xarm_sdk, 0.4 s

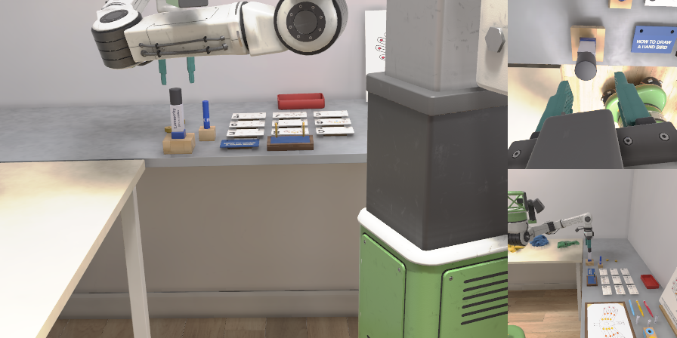R 840 122 183, 0 0 -100, -18 -98 0, 55. Base. Camera -765 493 509, 89 -31 -33, -34 -94 -4
arm.set_servo_cartesian([839.7, 122.4, 183.4, -179.8, -0.1, -10.2])
arm.set_gripper_position(497)
base.move(0.0, 0.0, 0.0)

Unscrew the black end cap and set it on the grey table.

arm.set_servo_cartesian([854.5, 127.2, 148.4, -179.9, -0.1, -10.2])
arm.set_gripper_position(398)
